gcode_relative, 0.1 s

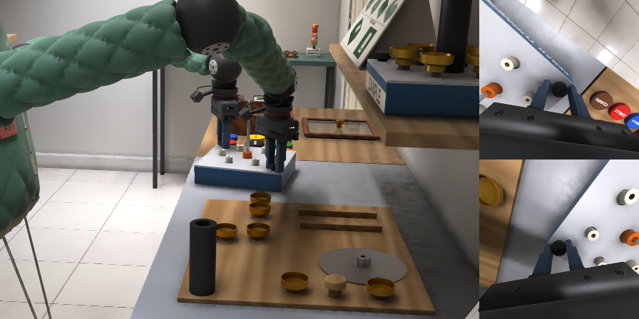R 713 226 64, 0 0 -100, -63 77 0, 26. L 571 428 64, 0 0 -100, -34 94 0, 36. Base. Camera 712 -1442 547, -5 96 -27, 100 6 3

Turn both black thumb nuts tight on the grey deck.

T1 G91 G1 X-0.2 Y0.3 Z0.0 A-0.1 B0.3 C-6.1 S13.8
T2 G91 G1 X0.0 Y0.0 Z0.0 A0.0 B0.0 C0.0 S36.6
